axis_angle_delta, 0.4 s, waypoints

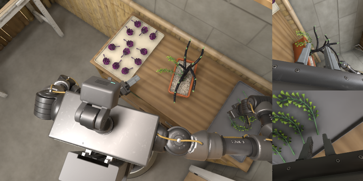R 345 -606 803, -1 -1 -100, -64 77 0, 27. L 376 -10 928, 77 -63 10, -41 -37 83, 36. Base. Camera 15 -151 1983, 26 11 -96, 28 -96 -4

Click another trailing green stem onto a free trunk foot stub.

right position: -0.1 0.0 -4.3
left position: 0.0 0.0 0.0; rotation: 0.76 -0.23 -0.61 0.1
base: 0.0 0.0 0.0
